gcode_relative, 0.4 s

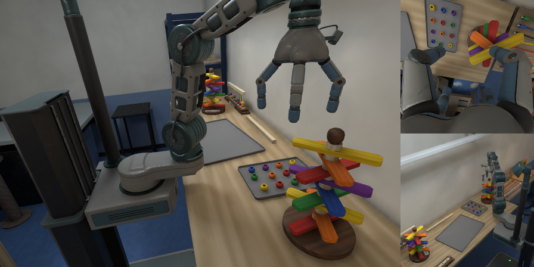R 471 -213 337, 0 -1 -100, -56 -83 1, 127, tips 0 -73 158, 74 0 158, 0 73 158, -73 0 158. Base. Camera 177 -643 498, 14 90 -42, 98 -19 -8

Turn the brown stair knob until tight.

G91 G1 X-53.0 Y57.6 Z4.5 A0.3 B-0.3 C-0.1 S128.1
